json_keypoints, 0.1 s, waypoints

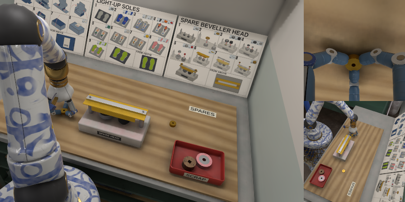R 426 176 13, 0 0 -100, 31 95 0, 20, tips 0 -19 131, 15 8 132, -15 8 132. Base. Camera -146 -237 721, 73 10 -67, 25 -96 13
{"arm": {"points": [426.6, 175.3, 133.1, 420.1, 156.7, 13.1, 432.2, 194.5, 13.2], "thumb": [0.0, -19.1, 131.5], "index": [15.2, 8.4, 131.8], "middle": [-14.9, 8.3, 131.8]}, "base": [0.0, 0.0, 0.000]}

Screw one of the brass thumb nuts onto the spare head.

{"arm": {"points": [426.4, 174.9, 145.9, 422.3, 163.4, 25.8, 430.3, 187.9, 26.0], "thumb": [0.0, -15.1, 128.5], "index": [8.2, 4.4, 126.8], "middle": [-7.9, 4.3, 126.8]}, "base": [0.0, -0.2, -0.001]}
